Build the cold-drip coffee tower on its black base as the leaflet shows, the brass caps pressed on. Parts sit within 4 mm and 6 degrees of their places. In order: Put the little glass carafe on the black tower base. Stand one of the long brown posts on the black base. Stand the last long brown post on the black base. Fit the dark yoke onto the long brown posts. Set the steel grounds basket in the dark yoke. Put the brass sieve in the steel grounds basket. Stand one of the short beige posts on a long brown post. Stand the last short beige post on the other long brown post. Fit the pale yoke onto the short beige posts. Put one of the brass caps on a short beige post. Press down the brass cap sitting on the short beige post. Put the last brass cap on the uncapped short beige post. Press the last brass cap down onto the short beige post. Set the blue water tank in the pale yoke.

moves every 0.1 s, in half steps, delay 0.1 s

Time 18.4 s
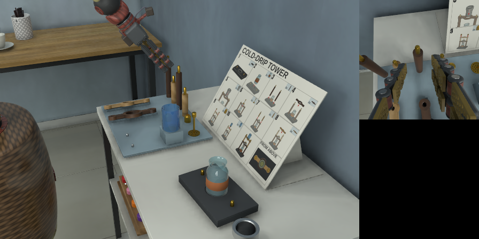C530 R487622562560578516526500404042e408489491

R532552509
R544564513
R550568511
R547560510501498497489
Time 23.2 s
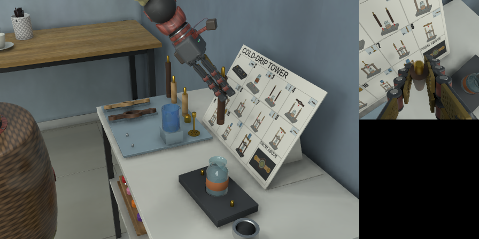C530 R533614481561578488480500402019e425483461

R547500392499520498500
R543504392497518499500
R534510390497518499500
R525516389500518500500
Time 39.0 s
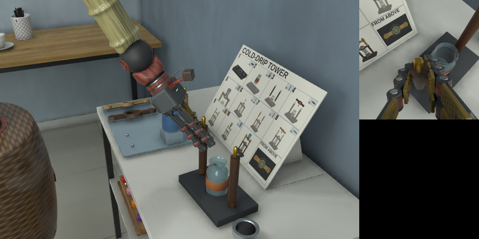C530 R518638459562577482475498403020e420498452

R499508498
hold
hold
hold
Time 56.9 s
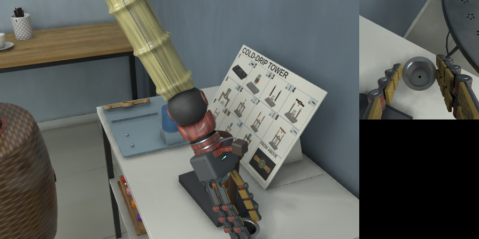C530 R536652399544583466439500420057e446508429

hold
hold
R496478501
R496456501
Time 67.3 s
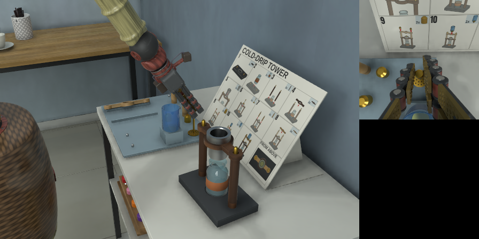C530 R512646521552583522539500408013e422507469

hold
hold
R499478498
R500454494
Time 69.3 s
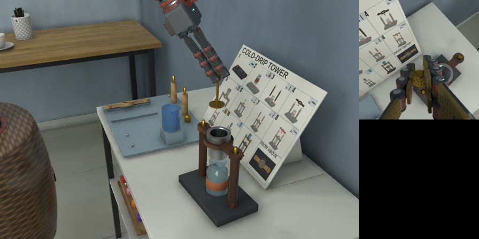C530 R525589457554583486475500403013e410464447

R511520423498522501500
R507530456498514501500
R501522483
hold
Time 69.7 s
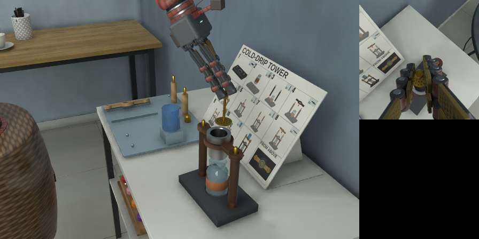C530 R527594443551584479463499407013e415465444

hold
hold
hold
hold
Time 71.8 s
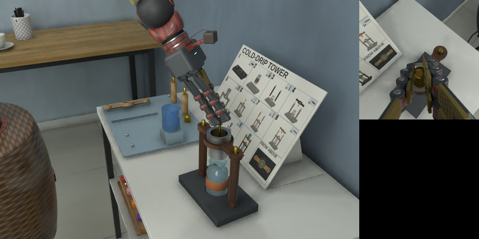C530 R525612444552583479462500407013e424473446

R496508499
R497500499
hold
hold
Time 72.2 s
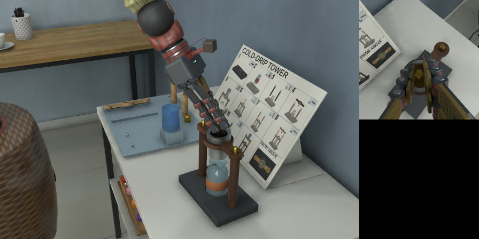C530 R525615444552583479462500407014e425475446

hold
hold
hold
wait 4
R490478503
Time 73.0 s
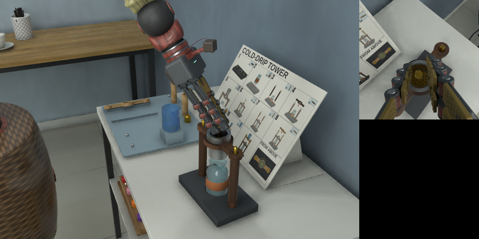C530 R525615444552583479462500407025e425475446

R480460509
R469446529499496498500
R458448551499490498517
R454464580499484498500
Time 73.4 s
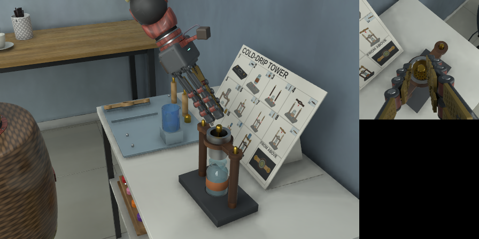C530 R520608448553582480464500407025e419471447

R454484597500482500500
R456500605500480500500
R457508607500478500500
R456512605501476497500
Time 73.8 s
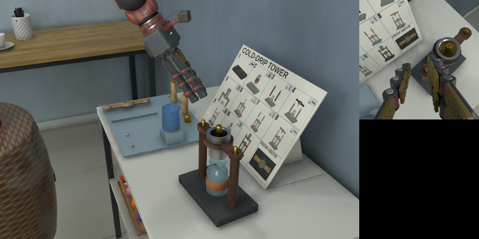C530 R511605468556581486477499403032e411468451

R458514604501476497500
R458518604502478499500
R461520605502478499500
R462522605502478499500
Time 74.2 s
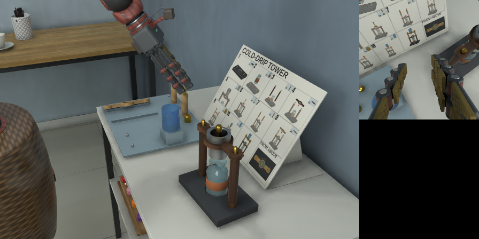C530 R502608490559581495492499400041e408470457

R462522605501478497500
R460524603501478497500
R460524603502478499500
R462526603502478499500
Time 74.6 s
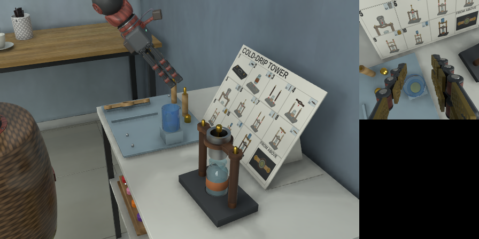C530 R494614512561579504507499400041e407474466

R464526604502480499500
R464528604502480499500
R466526603504480499500
R466528603504482499500
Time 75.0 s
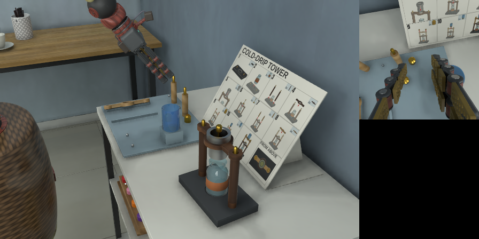C530 R487620535560579512521499402041e407479477

R468530603504482499500
R471532604501482497500
R474536601501484497500
R481540599502486499500
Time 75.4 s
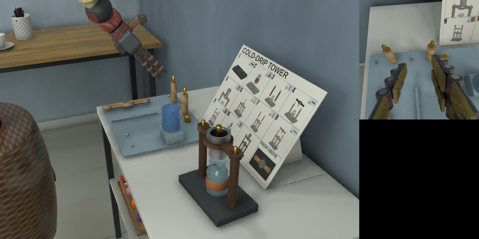C530 R481627557560578519533499406041e407486489

R489544590503488501500
R502540565
R510532537504496499500
R511516513
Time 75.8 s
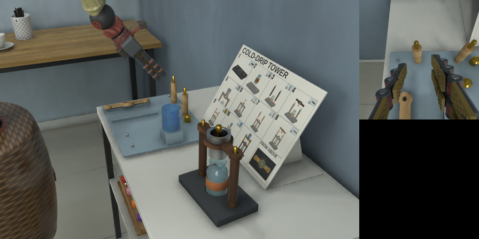C530 R480636574558578523538499408041e409496501

R504504501
hold
hold
hold
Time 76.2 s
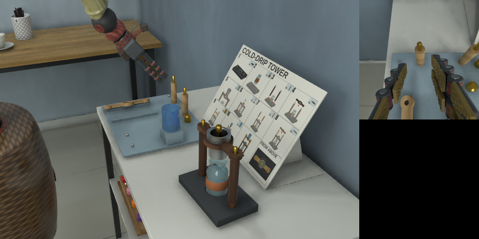C530 R480637575558577525539500408041e410499503

hold
R501496496
R503496495
hold
hold
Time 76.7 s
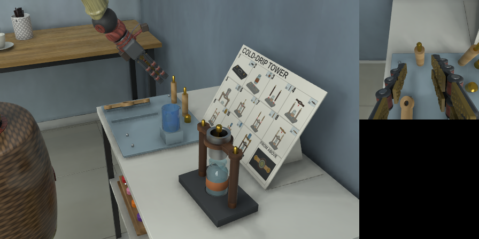C530 R481638575558577525539500408041e411499503

hold
R509510501
R521526506
R537548511
R548560518498500501500
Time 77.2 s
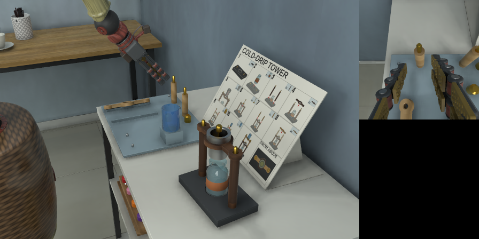C530 R483640575558577525539500408042e412502504

R550564518
R545558517502500499489
R533544510502500499500
R521528506
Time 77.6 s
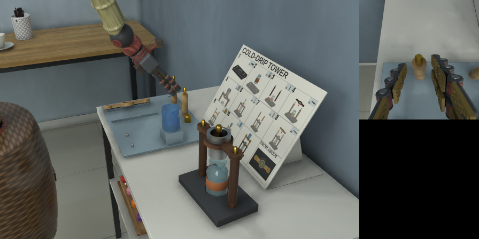C530 R493654580558578524539499408041e420514511

R509508503
R502500499
R499496498
R499498496500500500483
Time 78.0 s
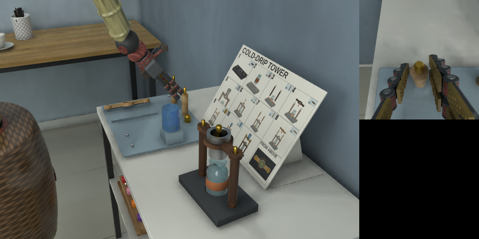C530 R496658581558578524539499408030e423518512

hold
hold
hold
hold
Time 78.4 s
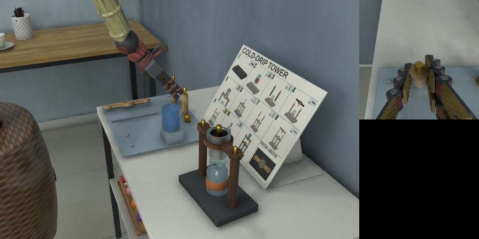C530 R496658581558578524539499408020e423519512

hold
R499496498502500499490
hold
hold
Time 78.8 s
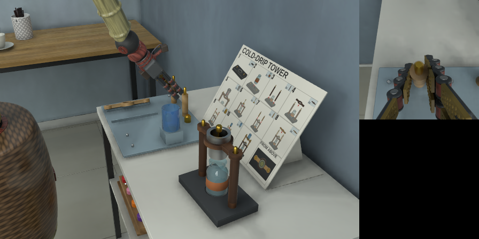C530 R496658581558578524539499408020e423519512

hold
hold
hold
R499476498
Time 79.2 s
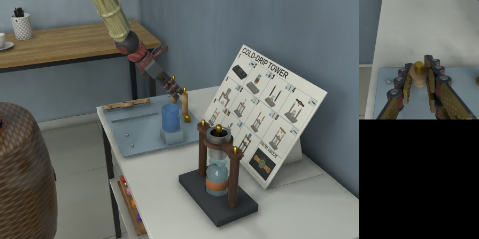C530 R496658581558578524539499408019e423519512

R499456496
R498436482501502502500
R498428461501504502500
R498426435500506500500
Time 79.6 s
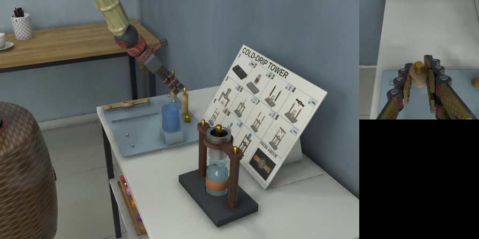C530 R496651580558578524538500408019e421513510

R498428415500508500500
R498436402498510501500
R498440398498512501500
R502446394498514501500
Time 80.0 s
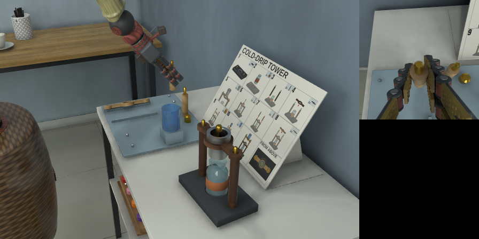C530 R496637565559578522534501406019e418499498

R507450393498514501500
R515458392498516501500
R524462391499518498500
R532468391499520498500
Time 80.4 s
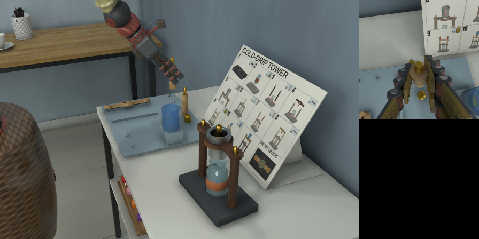C530 R497626543561578516525501403019e415488484

R536472392498520501500
R543478392498522501500e522480470
R550482394498522501500e524486471
R552484395499522498500
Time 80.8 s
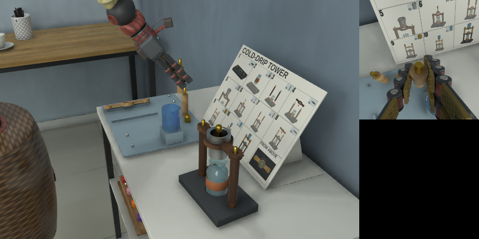C530 R505621521562578507511501401019e415483474

R550488394499522498500
R548482394499522498500
R546476395498522501500
R541474394498522501500
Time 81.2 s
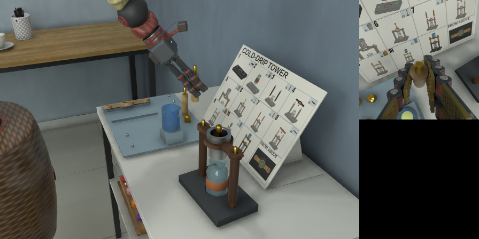C530 R515618500563578498496501400019e419481466

R537472393499522498500
R533468393499522498500
R531462393499520498500
R529460394498520501500
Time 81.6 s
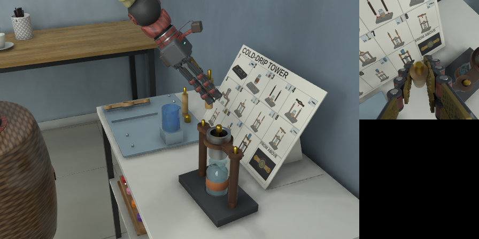C530 R524613478562578489481501402019e421478458

R525458395498520501500
R521456396499520498500
R519458395499520498500
R518462393498522501500
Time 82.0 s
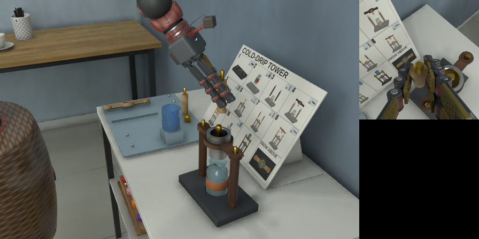C530 R529605456560578480468501405019e420473450

R518472393498520501500
R517494402498518501500
R513516416499516498500
R508532447499512498500
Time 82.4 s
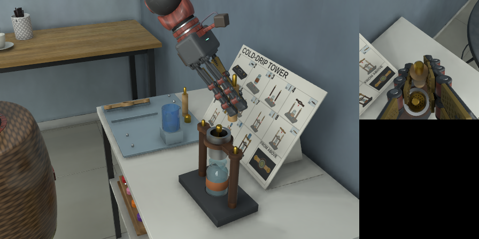C530 R533600434556578472455500411019e421471443

R503536476
R496522495
R494506502
hold
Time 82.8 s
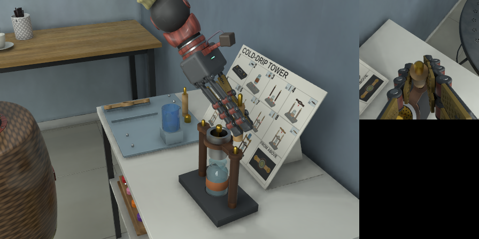C530 R535607426555578469451500413019e426475442

hold
hold
hold
R497496503
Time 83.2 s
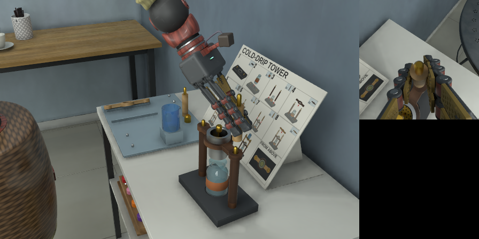C530 R534607427555578469451501413019e426475442

hold
hold
hold
R496506499499500503500
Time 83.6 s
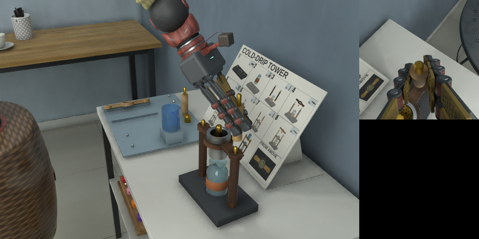C530 R534607427555578469451501413019e426475442

R495516497497500503500
R495522497497500503500
R497520499
R498518501
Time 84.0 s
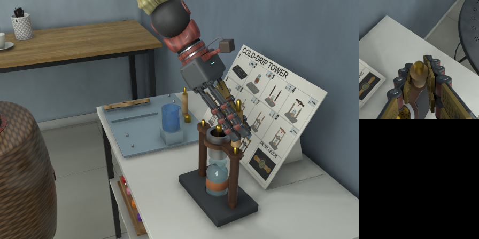C530 R534611426553578468451498413019e428477442

R496518501
R496516499
R497512499499500498516
R498506501
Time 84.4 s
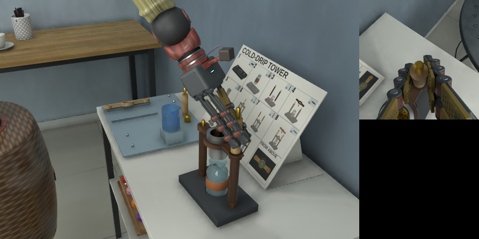C530 R534615426553578468451498413019e431480442

R496500501
hold
hold
hold
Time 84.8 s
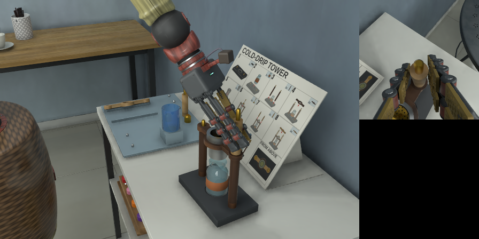C530 R534616426554578468451498413033e431481442

hold
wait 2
R487482506
R475466514
R463444522
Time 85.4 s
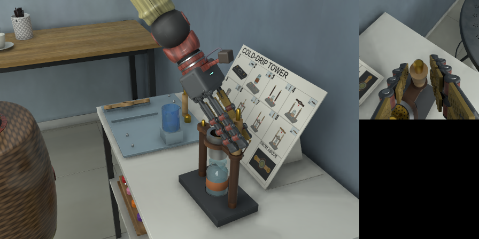C530 R533615427554578468451498413036e430480443

R453434530
R450438546501498502500
R449454565501496502506
R454474586501494502500
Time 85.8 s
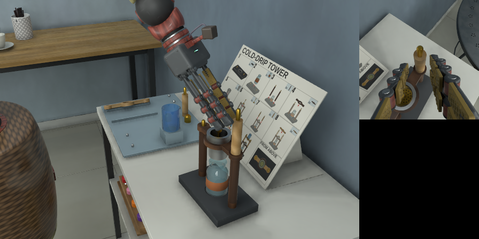C530 R525604433554578468451498413036e418471444

R459492600501492502500
R460504605501492502500
R462510605501492502500
R463512607503494501500
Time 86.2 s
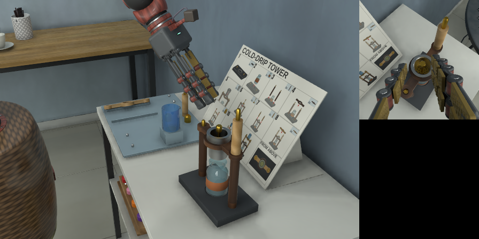C530 R516601453555578471455498410042e412469450

R465516606503494501500
R467516605503494501500
R467518605503494503500
R467518605
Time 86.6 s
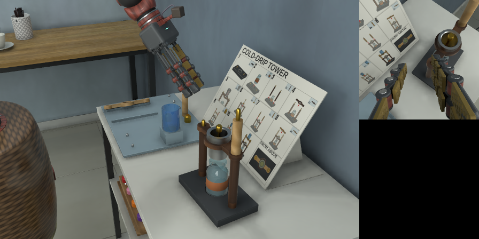C530 R509604475556579473459498409042e411470459

R469518605503496501500
R471520604503496501500
R470522602
R470524602503498503500
